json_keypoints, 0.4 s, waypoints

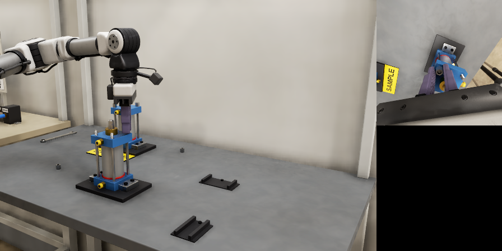R 572 -231 169, 0 0 -100, -82 -57 0, 18. Base. Camera -179 -897 430, 82 52 -25, 53 -85 0
{"arm": {"points": [572.9, -230.8, 288.9, 588.1, -219.9, 168.9, 556.6, -241.5, 169.0]}, "base": [0.0, 0.0, 0.000]}

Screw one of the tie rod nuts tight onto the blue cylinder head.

{"arm": {"points": [572.3, -231.0, 288.8, 572.4, -211.6, 168.8, 572.0, -249.8, 168.8]}, "base": [-0.1, -0.1, 0.000]}
